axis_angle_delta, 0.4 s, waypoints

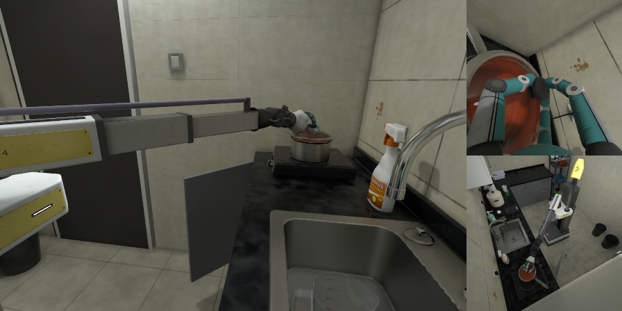R 838 776 1014, 70 69 -21, 69 -55 47, 22, tips 0 -25 145, 7 4 146, -21 14 145. Camera 653 -273 1192, -15 94 -31, 99 16 0

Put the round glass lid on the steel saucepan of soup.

position: 0.0 0.0 -0.9; rotation: 0.70 -0.72 -0.01 0.9; gripper: 0.7; thumb: 0.1 2.6 -1.4; index: -3.5 -1.9 -3.3; middle: 3.6 -1.7 -2.5
